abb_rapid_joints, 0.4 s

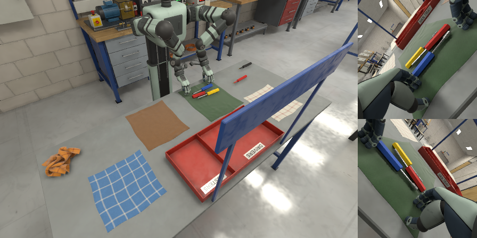R joints 106 4 40 128 60 47 31, 395 -99 12, 1 0 -100, 100 -1 1, 32, tips 12 18 104, 18 62 105, 3 62 105, -11 62 102. L joints 100 11 49 126 65 48 23, 397 88 12, 0 0 -100, -100 2 0, 32, tips 12 -17 104, 18 -62 105, 3 -61 105, -11 -62 102. Torso joints 784. Base. Camera 1177 -713 770, -57 40 -72, 59 81 -1
T_ROB_R: MoveAbsJ [105.7,4.1,40.4,127.5,59.8,46.9,30.9], vmax, fine, tool0;
T_ROB_R: g_MoveTo 31.7;
T_ROB_R: Set_thumb [12.2,17.6,104.1];
T_ROB_R: Set_index [17.6,61.8,105.2];
T_ROB_R: Set_middle [3.2,61.9,104.9];
T_ROB_R: Set_ring [-10.9,62.3,102.2];
T_ROB_L: MoveAbsJ [100.0,11.0,48.9,125.9,65.5,48.3,23.1], vmax, fine, tool0;
T_ROB_L: g_MoveTo 31.7;
T_ROB_L: Set_thumb [12.3,-17.2,104.2];
T_ROB_L: Set_index [17.5,-61.5,105.3];
T_ROB_L: Set_middle [3.4,-61.3,105.1];
T_ROB_L: Set_ring [-10.6,-62.2,102.0];
Set_torso [783.6];
Set_base [0.0,0.0,0.0];

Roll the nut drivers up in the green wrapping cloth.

T_ROB_R: MoveAbsJ [105.5,4.3,40.2,127.3,59.3,46.9,30.3], vmax, fine, tool0;
T_ROB_R: g_MoveTo 31.5;
T_ROB_R: Set_thumb [12.8,18.4,104.8];
T_ROB_R: Set_index [17.6,60.2,105.2];
T_ROB_R: Set_middle [3.2,60.4,105.5];
T_ROB_R: Set_ring [-10.8,60.4,102.1];
T_ROB_L: MoveAbsJ [99.8,11.0,48.8,125.5,65.1,48.0,22.6], vmax, fine, tool0;
T_ROB_L: g_MoveTo 31.4;
T_ROB_L: Set_thumb [13.2,-18.4,104.7];
T_ROB_L: Set_index [17.5,-60.0,105.3];
T_ROB_L: Set_middle [3.4,-60.5,105.4];
T_ROB_L: Set_ring [-10.6,-60.7,101.9];
Set_torso [782.8];
Set_base [0.3,0.1,0.0];
